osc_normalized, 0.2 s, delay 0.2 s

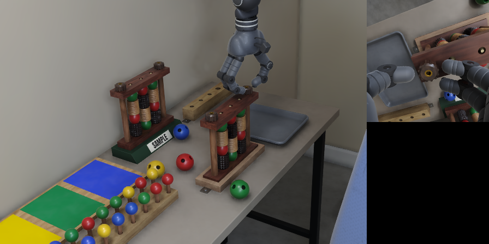R 611 -165 210, 1 0 -100, 25 97 1, 38, tips 0 -31 158, 15 29 160, -15 29 160. Base. Camera -247 945 840, 63 -62 -46, -73 -68 -7

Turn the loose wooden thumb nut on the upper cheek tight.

[-0.002, 0.003, 0.001, 0.006, 0.000, 0.547, 0.51, 0.000, 0.000, 0.000, 0.000, 0.000, 0.000, 0.000, 0.000, 0.000, 0.000, 0.000, 0.000]
